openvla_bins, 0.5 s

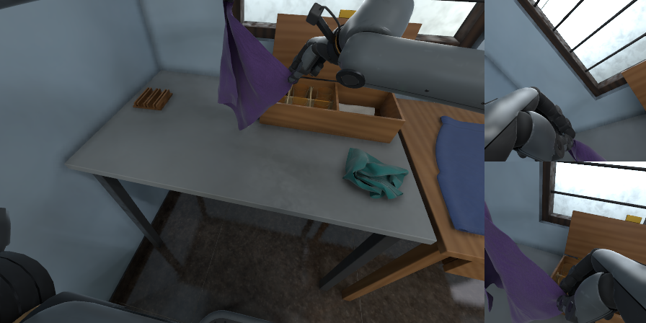R 124 -207 530, -47 46 75, 21 -77 61, 0, tips 18 46 120, 24 57 124, 6 52 122, -14 43 56. L -23 -348 445, -9 35 93, 21 92 -33, 0, tips 16 -46 121, 24 -54 124, 6 -48 121, -14 -43 57. Base. Head 12 49. Camera 507, 0 -66 -75

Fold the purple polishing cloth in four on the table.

169 112 111 124 160 94 0 128 128 128 128 128 128 128 128 128 128 128 128 132 142 151 113 143 141 0 128 128 128 128 128 128 128 128 128 128 128 128 128 128 128 128 128
